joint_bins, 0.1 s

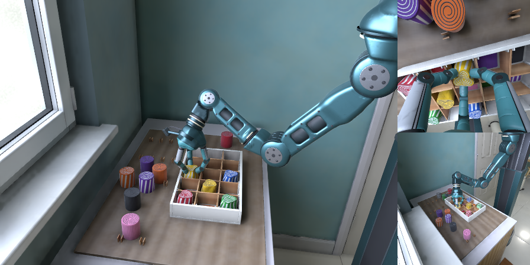R joints 22 30 91 37 -101 126, 539 -113 80, -1 0 -100, -69 -72 0, 29, tips 0 -22 152, 19 11 152, -20 12 152. Torso joints 629. Base. Camera 396 817 707, 11 -88 -46, -99 -14 3

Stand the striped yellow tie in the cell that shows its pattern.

128 128 127 128 129 127 24 128 128 128 128 128 128 128 128 128 128 128 128 128
